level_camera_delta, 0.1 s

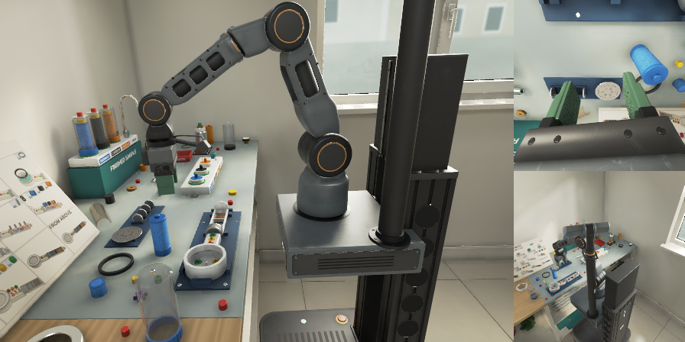R -233 288 710, 0 100 1, 16 0 -99, 60. Base. Camera 427, -1 35 94, 100 4 0

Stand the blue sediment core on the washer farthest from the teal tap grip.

R496505442499485500500
